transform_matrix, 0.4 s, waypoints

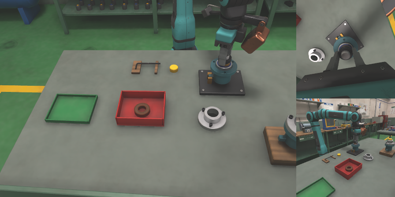R 475 149 118, 0 0 -100, -93 37 0, 40. Camera 1178 55 662, -67 -16 -73, -16 98 -7
matrix: -0.368 -0.930 -0.001 0.475 -0.930 0.368 0.002 0.149 -0.002 0.001 -1.000 0.118; gripper: 0.040

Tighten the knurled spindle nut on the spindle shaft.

matrix: -0.988 -0.152 0.000 0.475 -0.152 0.988 0.001 0.150 0.000 0.001 -1.000 0.118; gripper: 0.030
